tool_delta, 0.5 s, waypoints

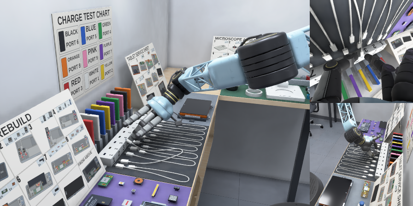R -62 520 1015, -66 68 -31, -15 -53 -84, 17, tips 0 -21 176, 30 123 159, 0 19 178, -30 119 162. Base. Camera 574, 0 36 93, 100 -1 0

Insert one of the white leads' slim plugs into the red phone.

R503495500485498501500t500500500i500503498m500500500r500502498 B500500500
